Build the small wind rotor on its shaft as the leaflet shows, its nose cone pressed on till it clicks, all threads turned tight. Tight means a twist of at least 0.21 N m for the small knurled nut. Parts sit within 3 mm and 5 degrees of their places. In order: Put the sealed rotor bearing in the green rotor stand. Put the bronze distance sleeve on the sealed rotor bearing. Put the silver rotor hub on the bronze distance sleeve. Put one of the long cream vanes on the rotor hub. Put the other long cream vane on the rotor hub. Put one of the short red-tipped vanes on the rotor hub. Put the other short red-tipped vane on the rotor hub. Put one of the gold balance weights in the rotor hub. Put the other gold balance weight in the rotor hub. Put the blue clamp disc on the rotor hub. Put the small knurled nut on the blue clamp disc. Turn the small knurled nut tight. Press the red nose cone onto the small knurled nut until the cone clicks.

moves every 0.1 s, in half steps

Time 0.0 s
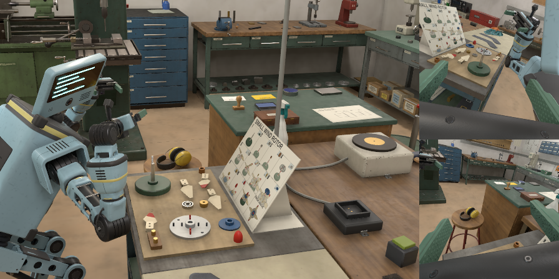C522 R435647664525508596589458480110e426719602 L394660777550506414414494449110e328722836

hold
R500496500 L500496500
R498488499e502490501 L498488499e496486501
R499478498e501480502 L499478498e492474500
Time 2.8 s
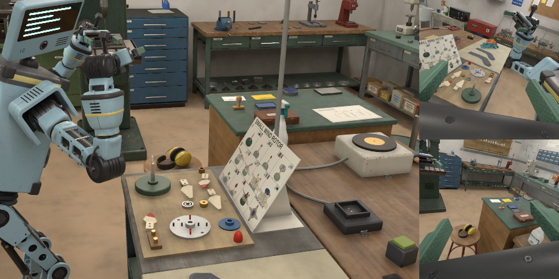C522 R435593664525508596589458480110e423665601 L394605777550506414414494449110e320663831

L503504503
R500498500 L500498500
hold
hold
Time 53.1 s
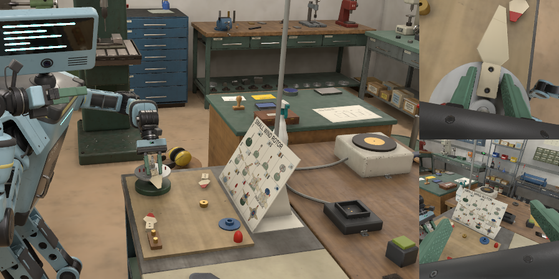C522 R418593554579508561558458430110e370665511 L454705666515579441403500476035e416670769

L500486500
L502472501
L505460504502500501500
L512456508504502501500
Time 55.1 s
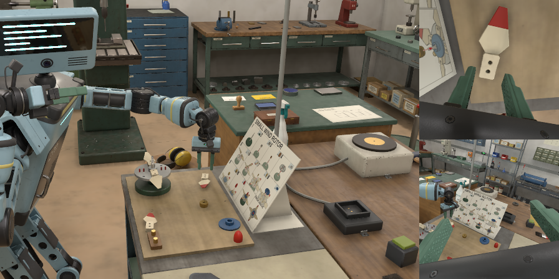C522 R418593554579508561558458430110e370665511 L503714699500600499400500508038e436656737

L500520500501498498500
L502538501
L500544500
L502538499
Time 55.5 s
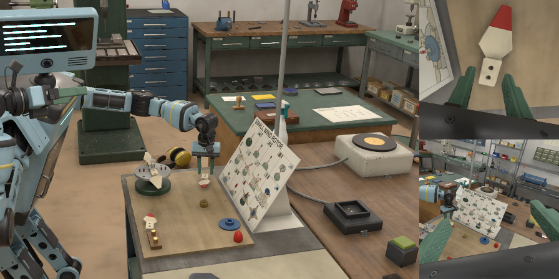C522 R418593554579508561558458430110e370665511 L503721698501600499400501507038e436659737

L500532500
L500520500
L500510500
hold
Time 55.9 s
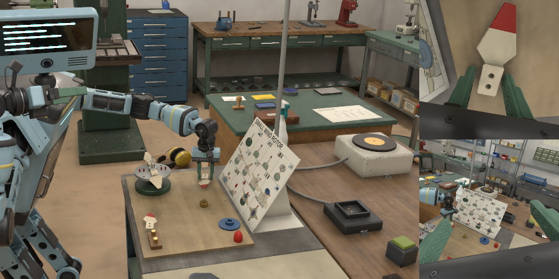C522 R418593554579508561558458430110e370665511 L503726699501600499400501507038e436661736

hold
L500500500500500500462
hold
hold
hold
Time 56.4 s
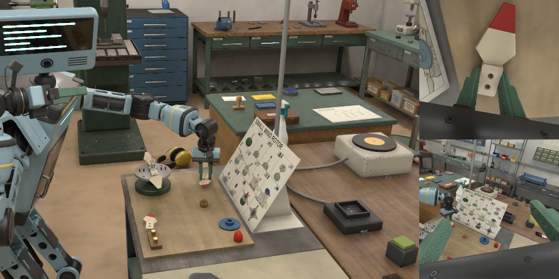C522 R418593554579508561558458430110e370665511 L503726699501600499400501507025e435661736

hold
hold
L497482503500502500500
L488462511500506500500
L471446527500516500500
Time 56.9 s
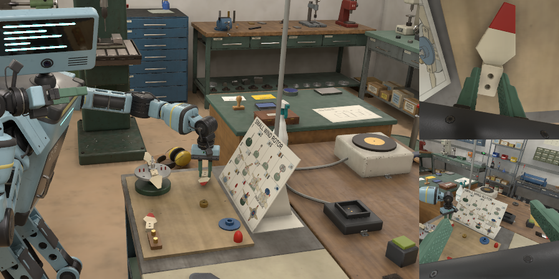C522 R418593554579508561558458430110e370665511 L502722699501600499400501509025e435660738

L451442544500526500500
L431438554500534500500
L416438556499538502500
L405440551499542502500
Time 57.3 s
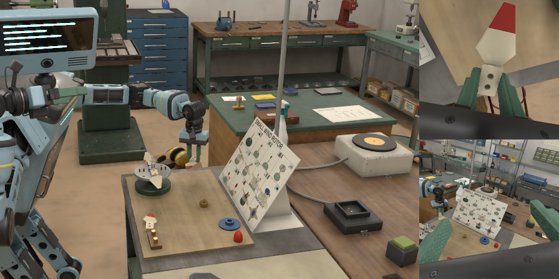C522 R418593554579508561558458430110e371665511 L489709710502600499405502532025e427654759

L399444543499546502500e440470586
L394448524501548502500
L392452505501548502500
L396460479501546502500
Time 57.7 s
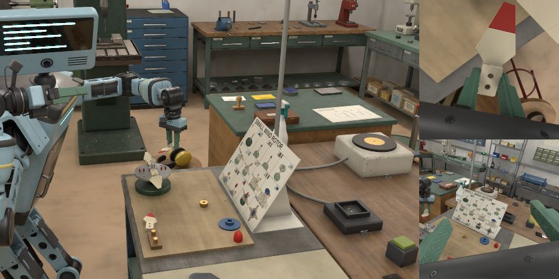C522 R418593554579508561558458430110e370665511 L466698716501600500422501563025e415649775

L405466455499546502500
L420478428499546502500
L434488407499546502500
L450498391499544502500e557496438
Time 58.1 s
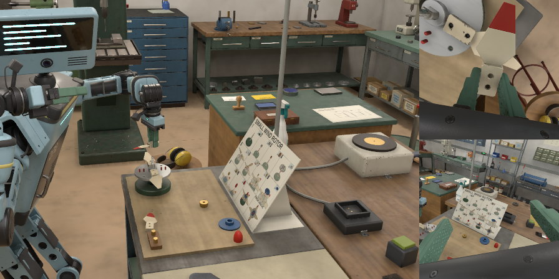C522 R418593554579508561558458430110e370665511 L448693703501600499447501585025e417648773

L462508384500542500500e563498423
L475522388500536500500e561508416
L485532404499530502500
L495534434499518502500
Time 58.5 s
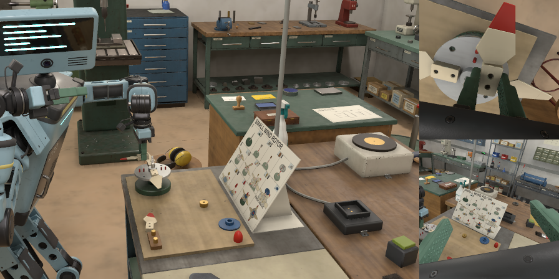C522 R418593554579508561558458430110e370665511 L441697680500600500472500596025e430649756

L500532465498508499500
L500522487
hold
hold
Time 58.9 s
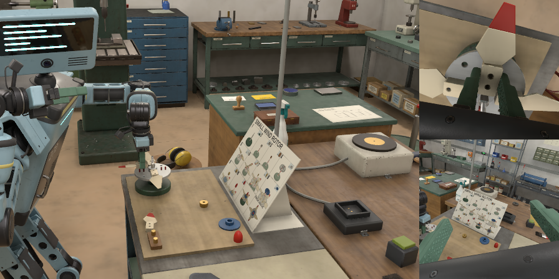C522 R418593554579508561558458430110e370665511 L441702675500600499476501597025e431652752

hold
hold
L499504502
L499508502
L498510501499498498500
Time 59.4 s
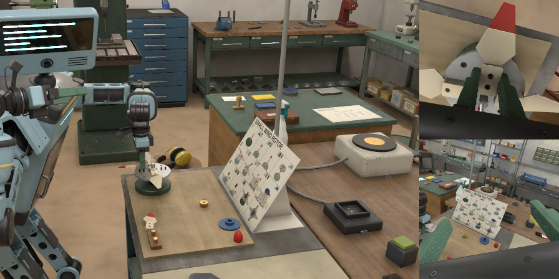C522 R418593554579508561558458430110e370665511 L441702675500600499476501597025e431652752

L498510499
L500510500500500500500
L500510500
L500510500
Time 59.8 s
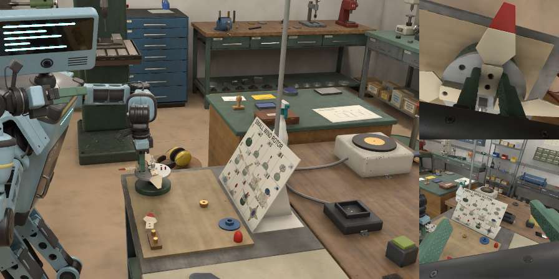C522 R418593554579508561558458430110e370665511 L441705675500600498475502597025e431654752

L500510500
L500510500
L500508500
L500506500
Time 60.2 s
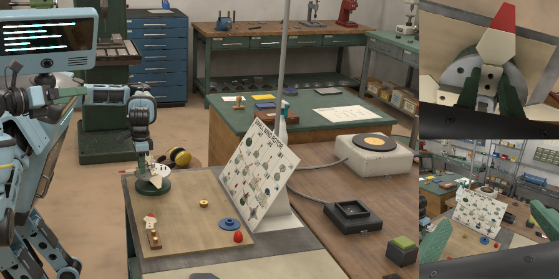C522 R418593554579508561558458430110e370665511 L441707675501600498475502597025e431655753

L500502500
hold
hold
L500500500500500500510
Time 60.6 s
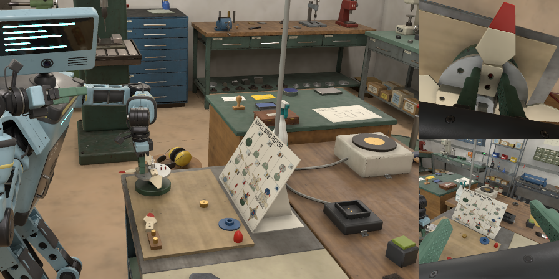C522 R418593554579508561558458430110e370665511 L441707675500600498475502597026e431655753

hold
hold
hold
R508502509498494499496 L500492500
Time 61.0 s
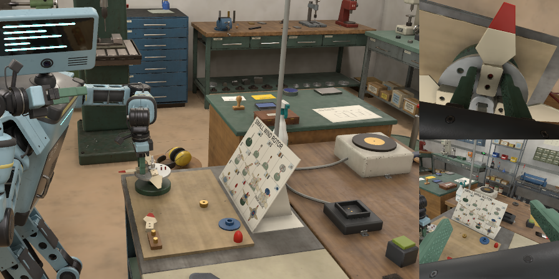C522 R418593554578508562559458431110e370665511 L441707675500600499475502597035e431655753

R522506523496484499500 L500478500
R539514545494470498490 L502460501500496500500
R555526567492458498500 L503446503499490504500
R563540582488454498487 L508438509498478508500
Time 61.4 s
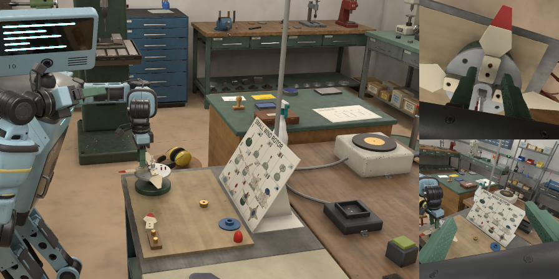C522 R428597565561511579573454450090e372664511 L441697676499600498470502595035e431651753

R563556590485454502500 L516434515494462513500
R554566585484462504486e498466493 L519444518493454515500
R542568573486474506500e494466492 L523458522494458513500
R533570564488482507486e497468495 L525468522493462510500
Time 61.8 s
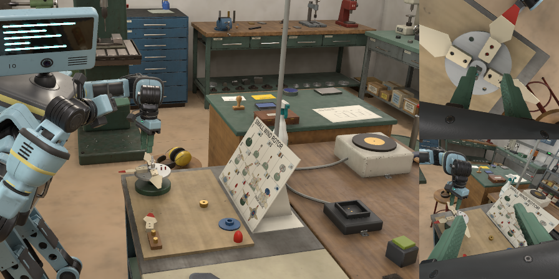C522 R439611582539522589585453475062e372658510 L446686680491599492442501581035e429646756

R531582564484488510500e511480499 L530474526490458512500
R532598568479492513486 L537476530488452511500
R532612568476498516500 L540486533486450510500
R527616563476502516496 L543488532484450510500e475498534
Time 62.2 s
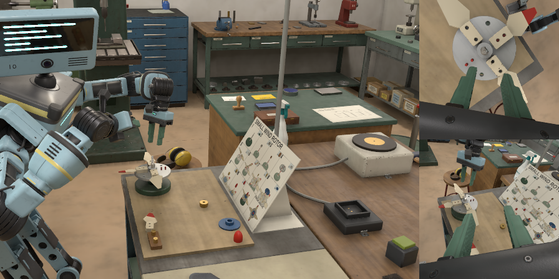C522 R446633596531539587590459485038e377656511 L454682686487597479417501555035e426646762

R524622553473504519500 L543494532484450510500
R522624544473506521500 L543498530485450508500
R522628538472504523500 L545504530484450506500
R522628530470502522500 L547502531482450503500
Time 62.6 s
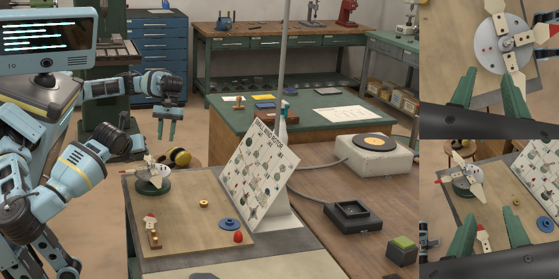C522 R451660605525559576596472490038e386662515 L464681692492593463402500521035e421648769

R521630519470500522500 L546504533483448501500
R517632512472496525500 L546506533484448499500
R512632502471490527500 L548508533482450497500
R511632493473488525500 L550510536482450497500
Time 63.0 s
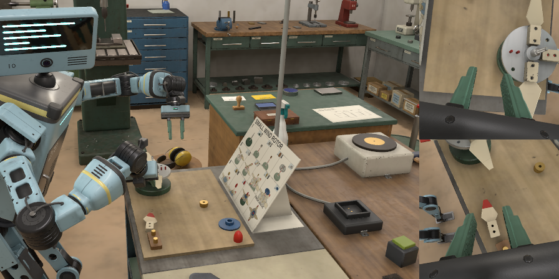C522 R454689607509577563599490499038e396670522 L475683699509587451402500482035e415651776

R511626485479488521500 L554512537483450495500
R508616481485488516500 L553514539483450493500
R506590481491492510500 L556516542484450491500
R505562485 L559518545486450492500
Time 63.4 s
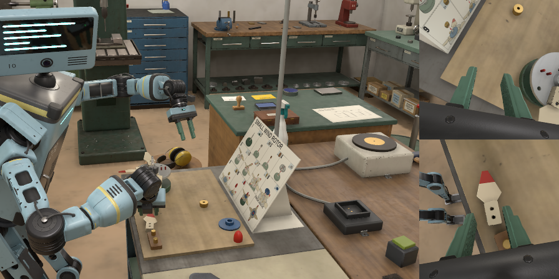C522 R455711603496583556600501507038e398678526 L487686708532580449415500447035e409654781

R504532493 L550522540490464493500e486506510
L537524530495480494500
R500500500 L520516517499492498500
hold
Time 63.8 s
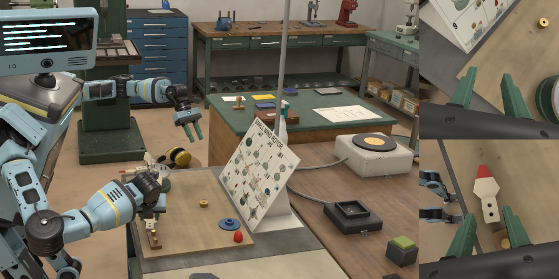C522 R456714603496583555600500507038e397679527 L494690713541577451423500436035e407655782

hold
hold
R499510510 L500500500
R500522521
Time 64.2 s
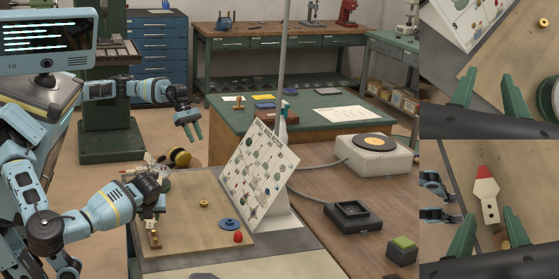C522 R456715604496583555600500507038e397679527 L494690713541577451423500436035e407655782

R499530525
R499532518
R499532510502500501500
R499528502
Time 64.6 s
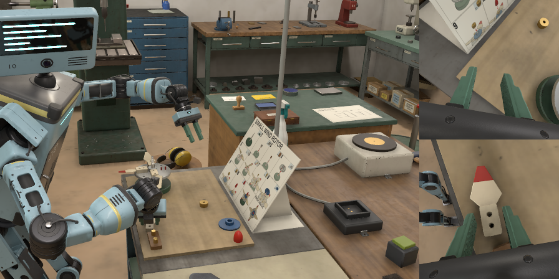C522 R456722608496583556600501507038e398683529 L494690713541577451423500436035e407655782

R500520500
R500514500
R500508500
hold
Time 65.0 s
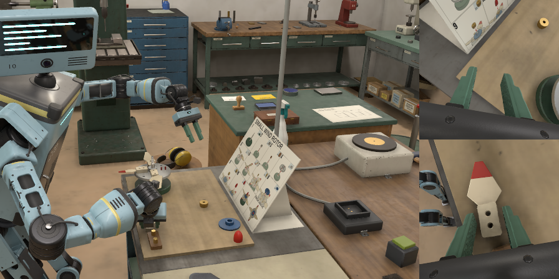C522 R456724608496583556600501507038e397684530 L494690713541577451423500436035e407655782

hold
R500500500500500500462
hold
hold
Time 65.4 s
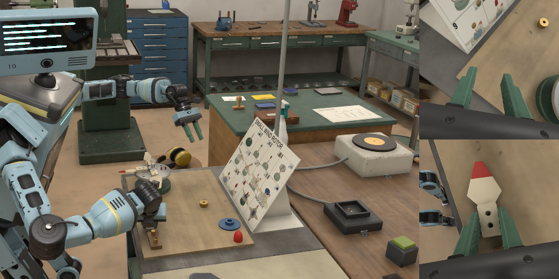C522 R456724608496583556600501507026e397684530 L494690713541577451423500436035e407655782

hold
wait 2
R505490504
R511476512500502500500
R527466529500510500500
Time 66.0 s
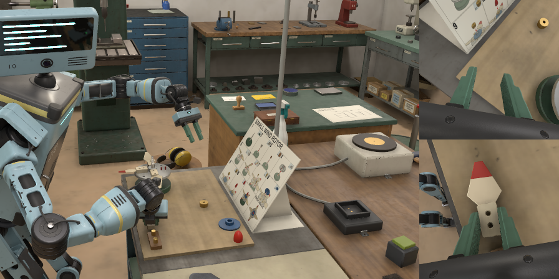C522 R457721609497583556600501505025e399684530 L494690713541577451423500436035e407655782

R544462549500520500500
R556458569500534500500
R560454585500544500500
R554452592501550498500
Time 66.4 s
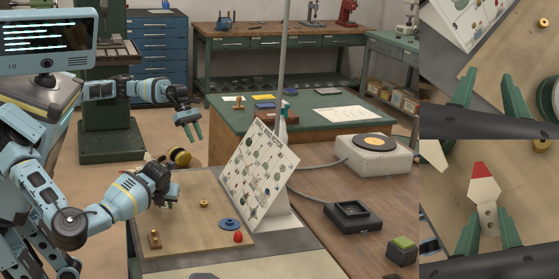C522 R470712625511583555598501478025e409684540 L494690713541577451423500436035e407655782

R544454591501552498500
R533458590501552498500
R523460590500552500500
R512460591500552500500
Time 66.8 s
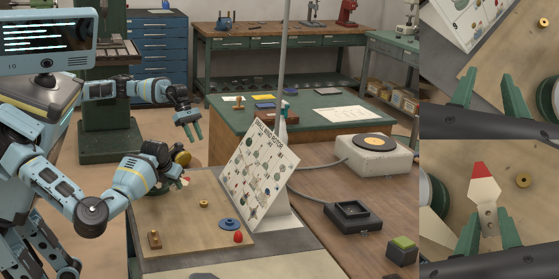C522 R477703644532583546582500443025e420684555 L494690713541577451423500436035e407655782

R502464590500552500500
R492466589500552500500
R479470590500552500500
R465474594500552500500e528482613
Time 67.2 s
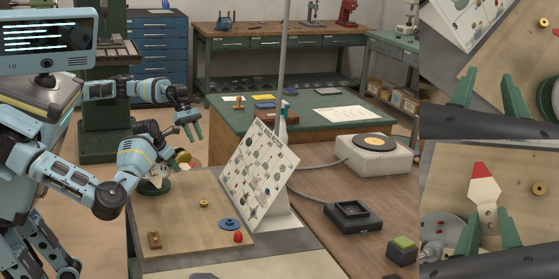C522 R474696664547583530554500416025e429682576 L494690713541577451423500436035e407655782

R453482592500550500500e530456607
R448496580500544500500e525446589
R450510562500534500500e514454571
R464524537502520501500e506472542
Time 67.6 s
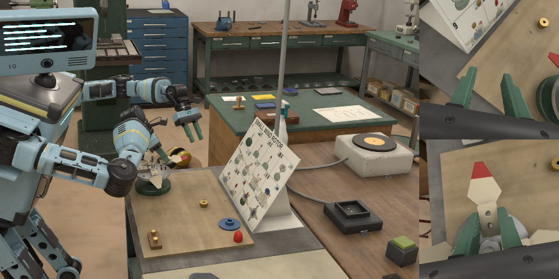C522 R464696680554583515528499404025e434673596 L494690713541577451423500436035e407656782

R482528519502510501500e504482516
R494522506e503490503
hold
hold
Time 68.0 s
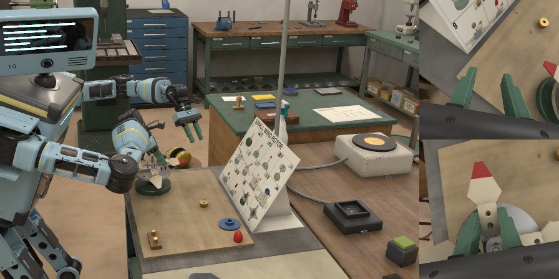C522 R463700681554583514525500403025e435670598 L494690713541577451423500436035e407656782

hold
R500502500
R500506500e501496498
R501510498500502500500e503490497
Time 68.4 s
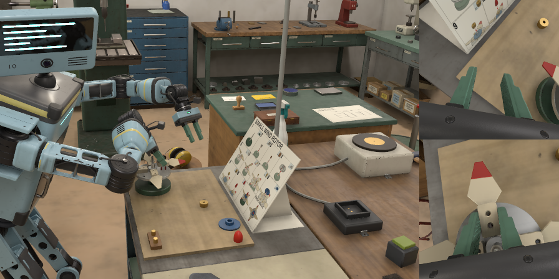C522 R463701681554583514525500403025e435670598 L494690713541577451423500436035e407655782

R502510499e505488497
R502512499e503490497
R500510500
R500510500
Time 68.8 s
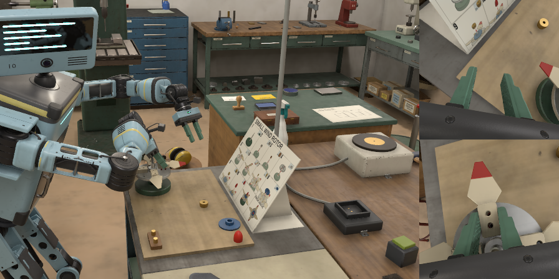C522 R463703681554583514524500403025e436668598 L494690713541577451423500436035e407655782

R500512500
R500510500
R500510500
R500510500
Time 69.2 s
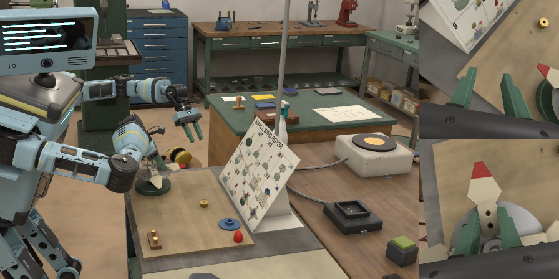C522 R463705681554583514524500403025e435670597 L494690713541577451423500436035e407655782

hold
hold
R500504500500500500510
hold
hold
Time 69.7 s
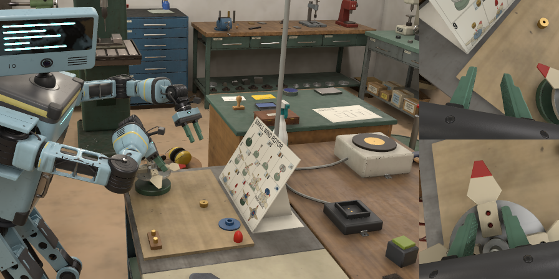C522 R463706681554583514524500403035e435670597 L494690713541577451423500436035e407655782

hold
hold
R500488500
R500472500
R500462494
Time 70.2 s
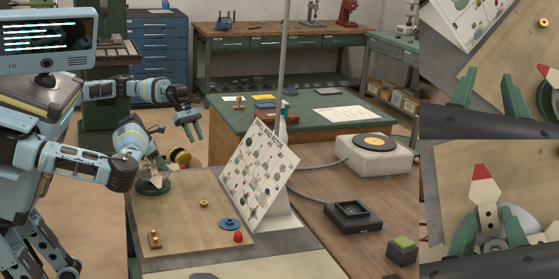C522 R463703681555583514524500403035e436669597 L494690713541577451423500436035e407655782

R499458481
R500460452500502500500
R499468420500506500497
R499482393500508500500e504476405
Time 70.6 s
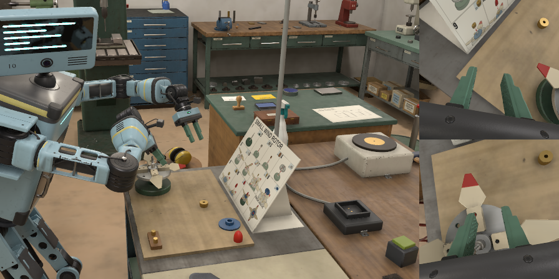C522 R463695671555583513522500403035e437666589 L494690713541577451423500436035e407655782

R499494379499510502500e497472386
R499504372499510502500e483486382
R497512372498510501500e469502382
R498516370498512499500e459506381
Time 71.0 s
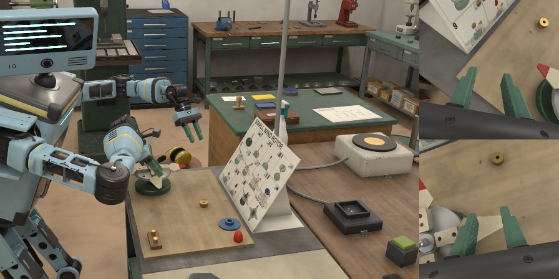C522 R462695644555583509516500401032e433663564 L494690713541577451423500436035e407655782

R500520370500512500497e446504381
R500524370499512502500e435502384
R499522372499512502500e425496389
R498526374500510500500e417494395
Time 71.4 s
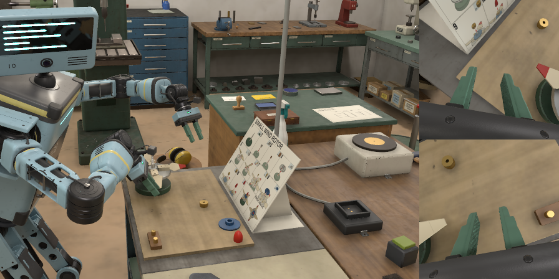C522 R461699616556583504507500400029e419663539 L494690713541577451423500436035e407655782

R498528374498510499500e407492401
R499530379498510499500e405486415
R499530385500508500500
R497532407499506502497
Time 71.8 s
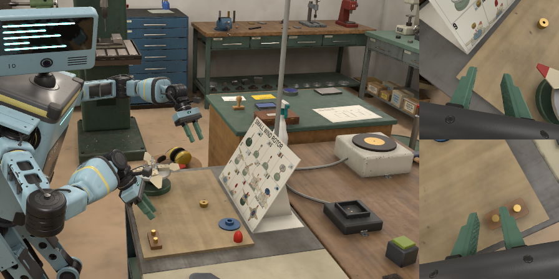C522 R460706590556583500500500400029e398660520 L494690713541577451423500436035e407655782

R500524437500504500497
R502516467
hold
hold
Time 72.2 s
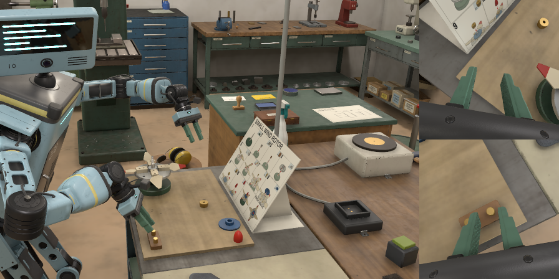C522 R460709581556583499498500400026e390659516 L494690713541577451423500436035e407655782

hold
R500500500
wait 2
R508512500
R518524501
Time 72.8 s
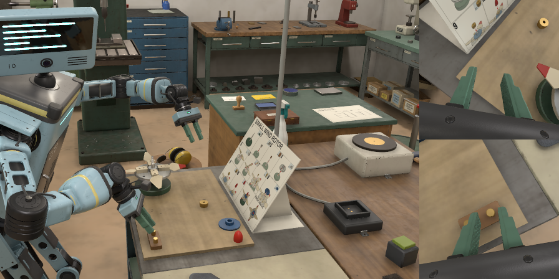C522 R461711581556583499498500400026e390659516 L494690713541577451423500436035e407655782

R520532502
R517534499
R509532498
R502528501
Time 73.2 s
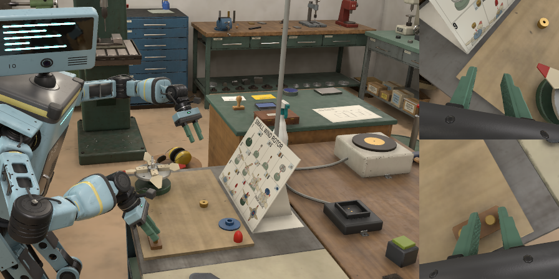C522 R464718581556583499498500400026e392662518 L494690713541577451423500436035e407655782

R500522500
R500516500
hold
hold
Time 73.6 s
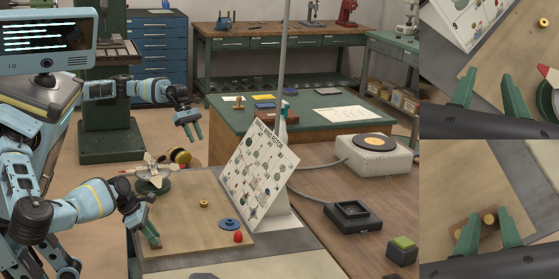C522 R464721581556583499498500400026e392664518 L494690713541577451423500436035e407655782

hold
R500500500498500499474
hold
R500500500500500500500
hold
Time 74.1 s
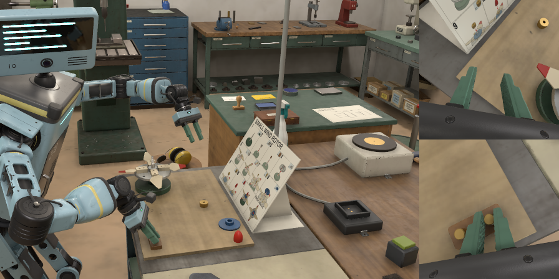C522 R464721581556583499498499400014e392664518 L494690713541577451423500436035e407655782

hold
hold
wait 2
R500486500
R497470503
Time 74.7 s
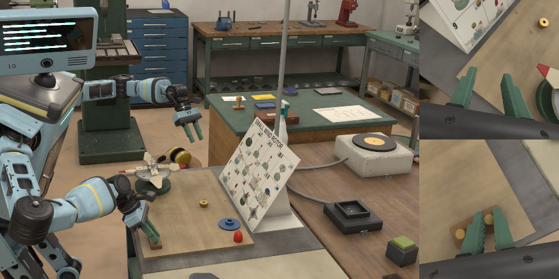C522 R464719581556583499498499400014e392664518 L494690713541577451423500436035e407655782

R488466517
R477470535500498500500e519492508
R464468564500494500500
R452466588500492500500
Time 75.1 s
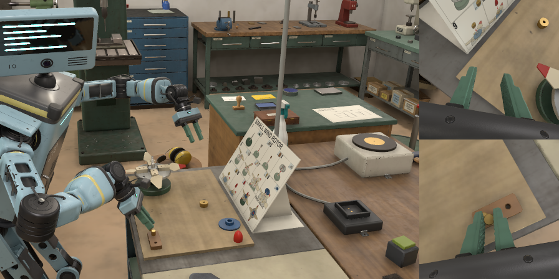C522 R458712592556583500501500400014e396663520 L494690713541577451423500436035e407656782

R451464606500490500500
R453468615499488502500e586520574
R458470619499488502500e594516591
R463472621500488500500e591516607
